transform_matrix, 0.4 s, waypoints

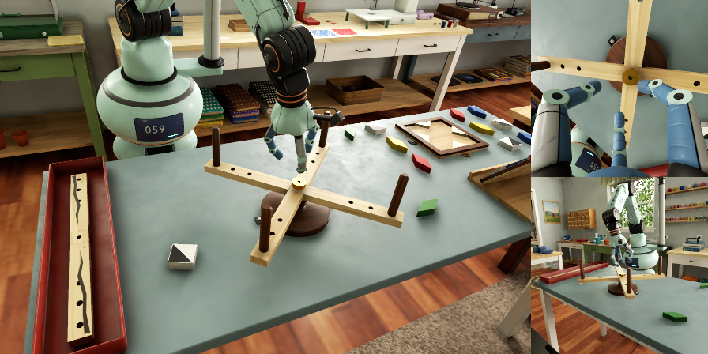R 493 237 936, -9 22 -97, 31 -92 -24, 60, tips 0 -38 147, 33 19 147, -33 19 147. Base. Camera 1099 -121 1371, -74 35 -58, 39 92 6
matrix: 0.947 0.309 -0.093 0.493 0.322 -0.921 0.221 0.237 -0.017 -0.239 -0.971 0.936; gripper: 0.060; thumb: 0.000 -0.038 0.147; index: 0.033 0.019 0.147; middle: -0.033 0.019 0.147
base: 0.000 0.000 0.000

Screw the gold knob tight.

matrix: 0.930 0.362 0.064 0.460 0.246 -0.743 0.623 0.224 0.272 -0.564 -0.780 0.987; middle: -0.033 0.019 0.146
